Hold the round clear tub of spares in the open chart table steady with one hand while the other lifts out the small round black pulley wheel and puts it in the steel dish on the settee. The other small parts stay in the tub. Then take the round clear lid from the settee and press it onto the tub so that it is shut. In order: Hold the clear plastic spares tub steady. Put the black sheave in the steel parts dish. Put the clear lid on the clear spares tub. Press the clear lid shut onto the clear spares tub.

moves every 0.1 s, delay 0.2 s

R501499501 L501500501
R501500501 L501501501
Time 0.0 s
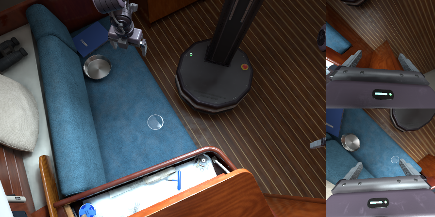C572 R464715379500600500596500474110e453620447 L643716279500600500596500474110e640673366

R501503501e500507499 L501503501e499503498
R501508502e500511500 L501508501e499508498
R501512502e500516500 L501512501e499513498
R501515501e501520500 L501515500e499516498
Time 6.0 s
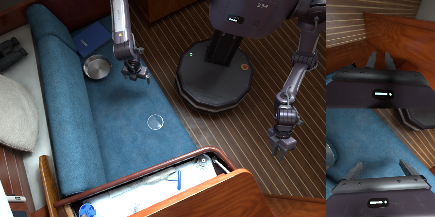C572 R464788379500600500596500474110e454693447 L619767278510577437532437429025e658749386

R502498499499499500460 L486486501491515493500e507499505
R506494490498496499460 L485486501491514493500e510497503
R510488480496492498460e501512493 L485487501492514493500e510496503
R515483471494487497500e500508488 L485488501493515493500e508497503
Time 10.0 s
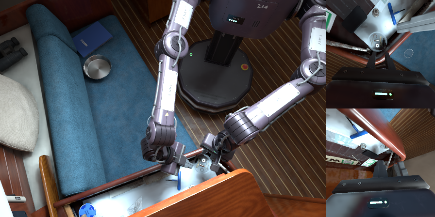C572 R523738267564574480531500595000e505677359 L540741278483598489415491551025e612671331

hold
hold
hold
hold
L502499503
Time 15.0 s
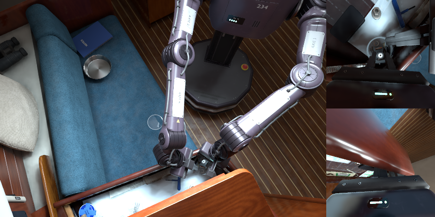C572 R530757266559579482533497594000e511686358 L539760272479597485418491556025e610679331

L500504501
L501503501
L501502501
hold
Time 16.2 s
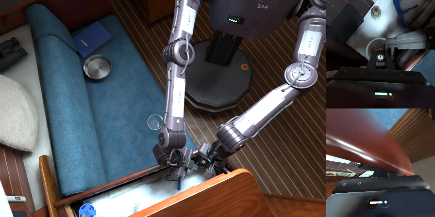C572 R530757266559579482533497594000e511686358 L538762272480597485418491556022e607681332

hold
hold
hold
hold
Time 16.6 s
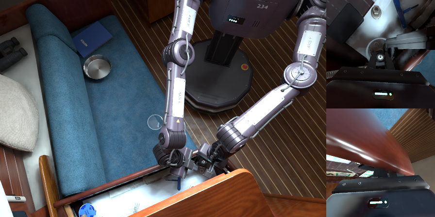C572 R530757266559579482533497594000e511686358 L538762272480597485418491556021e606681332

L501496502
L501491502
L502485502
L502480503
L503473505
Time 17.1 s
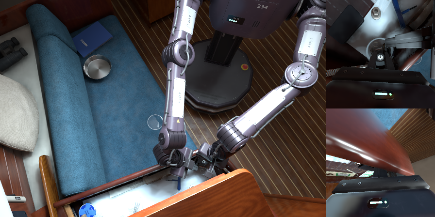C572 R530757266559579482533497594000e511686358 L538760272480597485418491556021e607680332

L504468507
L502465509499501501500
L498467513499504502500
L490475520498508503500
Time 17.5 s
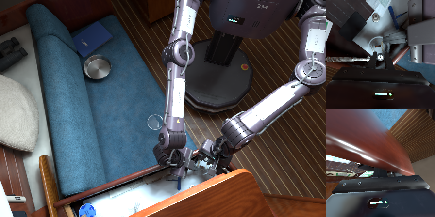C572 R530757266559579482533497595000e511686358 L539748274479597485418491556021e610674331

R501500504 L482483527496512505500
R501496504 L479487529495515506500
R501491504 L480490527495515507500
R498482504 L481493525495515507500
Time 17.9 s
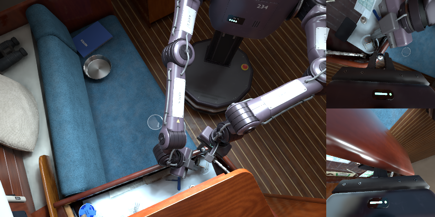C572 R530757266559579482533497595000e511686358 L533738283471594484427490568021e618668329

R496475505 L483494523495515507500
R494470506 L484494521495516507500
R491468509500500500530 L486495519495516507500
R486472519500498498500 L487496518495515507500
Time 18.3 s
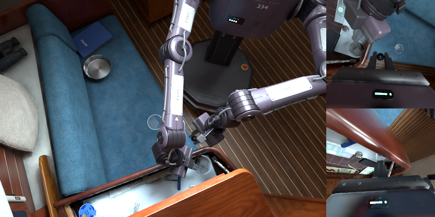C572 R529748267559579482533497594000e508682358 L525735294458589485446489584021e624669328

R481478529499495495500 L487497517495515507500
R476482536499493494500 L487497518495515507500
R474486541499493493500 L487497518495515507500
R474487543498492492500 L488496517495515507500
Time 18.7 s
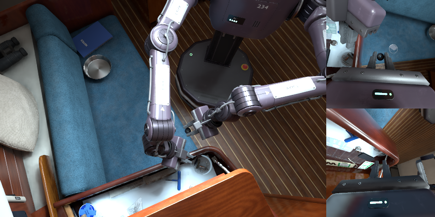C572 R522737275563576484528497596018e496674363 L519733301446583490469492595021e628671328

R473488543498492492500 L489496517495515507500
R474488542499492492500 L490497517495514506500
R475488541499492493500 L492498514496512505500
R476488541499492493500 L496498508498507503500
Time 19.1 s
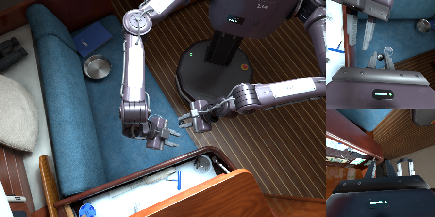C572 R509731293572568489517498599030e476671376 L513732309436577497492497600021e631673327

R479491539499492492500e487487518
R494499528499494494500e491496512
R510507516499495496500e496507503
R518511507500496497500
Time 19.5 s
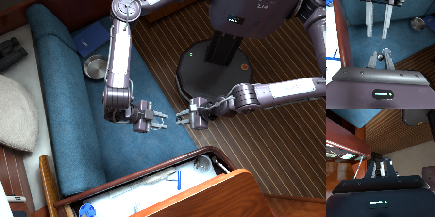C572 R500727308579561496506499600030e467667387 L511731312433574501501500600021e632674327

R517510503500498498500
R511506502
R504501502
hold
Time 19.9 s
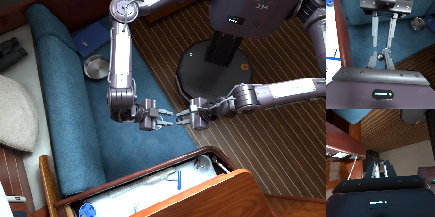C572 R506731312583556500501500600030e465671389 L512732311433574501500500600021e632674327

hold
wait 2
R503499501
R503499502 L501499500
hold
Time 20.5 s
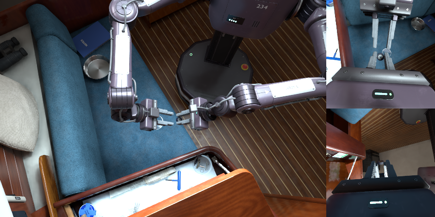C572 R506731312583556499501500600030e465672389 L511731311433574501500500600021e632674327

hold
R502499501
hold
R504501501500500500504
R507504501
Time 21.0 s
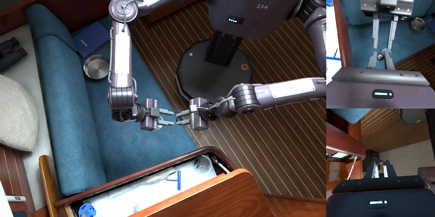C572 R506731312583556499501500600030e464672389 L511731311433574501500500600021e632674327

R509506500500499499500
R510507499
R509506500
R508504501
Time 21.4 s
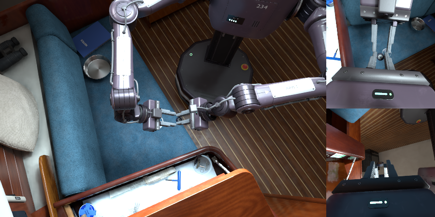C572 R508733312583556500500500600033e465673389 L511731311433574501500500600021e632674327

R506501501
hold
hold
hold
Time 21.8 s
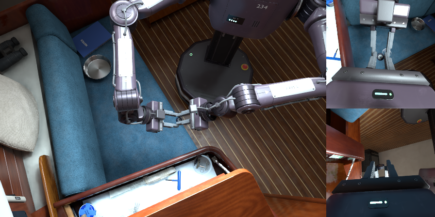C572 R511735311583556500500500600034e465675388 L511731311433574501500500600021e632674327

R502500501
R504500501500500500496
hold
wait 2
R501499501500500500496
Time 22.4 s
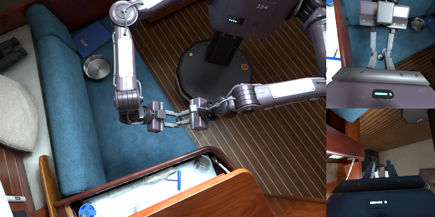C572 R512736311583556500500500600034e465676388 L511731311433574501500500600021e632674327

hold
R502499501500500500496
hold
R501500501500500500496
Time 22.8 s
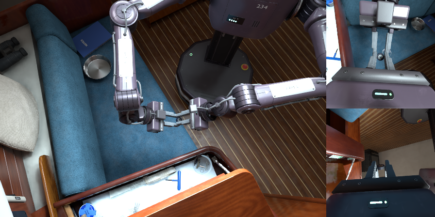C572 R512736311583555500500500600026e465676388 L511731311433574501500500600021e632674327

hold
R501500501500500501496
hold
hold
R501499501500500500500 L502499501500500500515
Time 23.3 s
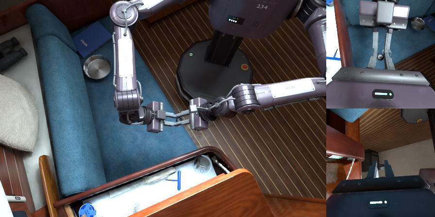C572 R512736311583556500500500600021e465676388 L511732311433574500500500600021e631674327

hold
hold
hold
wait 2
L504495500
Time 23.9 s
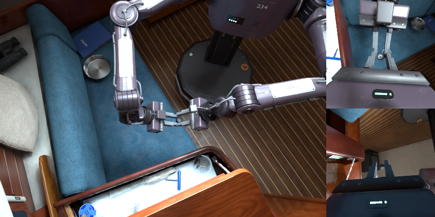C572 R512736311583556500500499600021e465676388 L512732311433574500500500600036e632674327

L511489500
L520486500
L528487499
R498501506500502501500 L536490496
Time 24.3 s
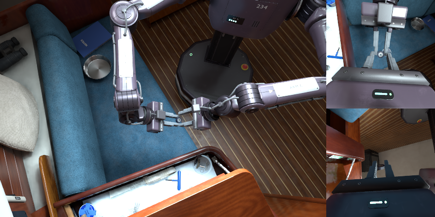C572 R512736311583556500500499600021e465676388 L515729311433574500500500600036e634673327

R489504513502506502500 L545492495
R479508522503511502500 L550492494
R471511529503514503500 L551492494
R467512533504516504500 L552493494
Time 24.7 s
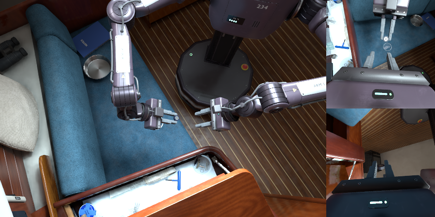C572 R508737315582557496506498600021e462677392 L532725309433574500500500600036e648672329

R466513533504517504500 L552493494
R465514533504517504500 L551492493
R465513533505517504500 L549493493e534496520
R465513534505517504500 L542494494e527496518
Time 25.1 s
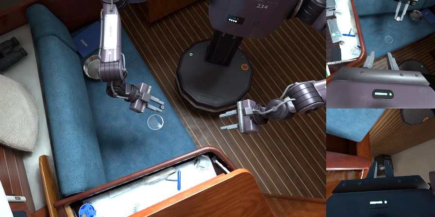C572 R494743329576562480531493595021e452682416 L555722305433574500500500600036e668672335

R465514534504516504500 L530496496
R465514534504516504500 L518498498500500500500
R464513533505517505500 L507499499
R464514534505517505500 L502499500
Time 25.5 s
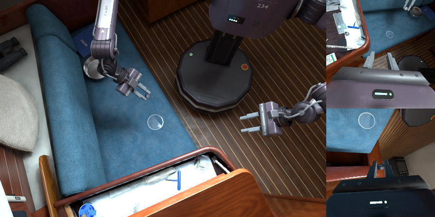C572 R478750344565568466555489583021e451682438 L571719303433574500500500600036e680671343

R464513534504516504500
R464513535504517504500e510498533
R464513535505517504500
R465513534504517504500
